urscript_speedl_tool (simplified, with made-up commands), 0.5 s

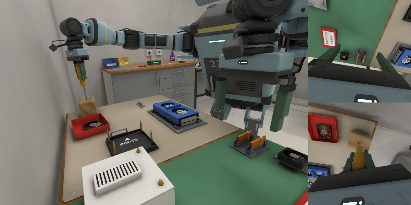R -344 91 713, 1 100 0, -79 1 61, 27. L 181 136 297, 0 100 0, -46 0 89, 110. Base. Camera 274, -2 32 95, 100 6 0

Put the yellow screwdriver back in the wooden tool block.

right: speedl(in_tool([0.001, 0.001, 0.085, 0.00, 0.00, 0.00]), a=5)
right: rq_move(255)
left: speedl(in_tool([0.000, 0.000, 0.000, 0.00, 0.00, 0.00]), a=5)
left: rq_move(0)
set_base([0.000, 0.000, 0.000])
